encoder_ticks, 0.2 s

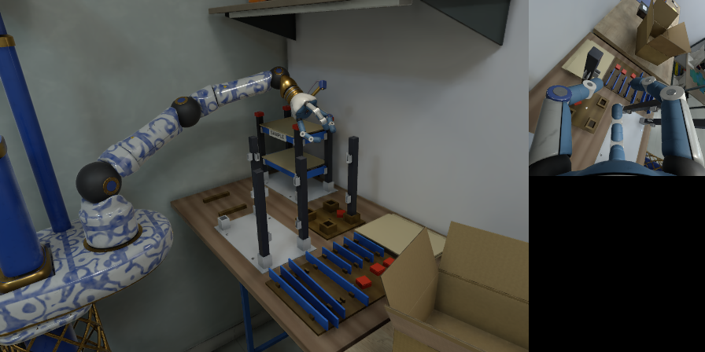R joints -25 68 -81 43 19 76 157, 694 -176 311, 8 -82 -57, -99 -11 1, 47, tips 0 -31 146, 27 16 146, -27 16 147. Torso joints 575. Base. Camera -27 -1020 649, 47 79 -40, 84 -53 -7
1768,2826,1125,2539,2260,2914,3831,47,0,-31,146,27,16,146,-27,16,147,575,0,0,2048

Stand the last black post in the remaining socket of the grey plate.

1787,2830,1130,2503,2263,2926,3834,46,0,-32,147,27,15,147,-27,16,147,575,0,0,2048
